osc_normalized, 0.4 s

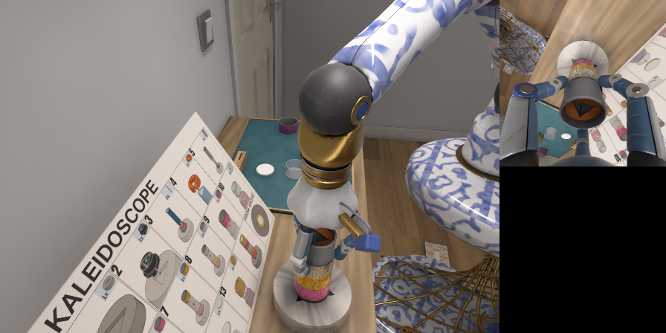R 272 506 959, 0 0 -100, 88 48 0, 53, tips 0 -33 146, 30 18 146, -31 18 146. Base. Camera 158 806 1364, 49 -63 -61, -81 -58 -5

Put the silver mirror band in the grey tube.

[0.002, 0.002, 0.005, 0.000, 0.000, 0.000, 0.11, 0.000, -0.106, 0.022, 0.128, 0.064, 0.028, -0.130, 0.071, 0.032, 0.000, 0.000, 0.000]
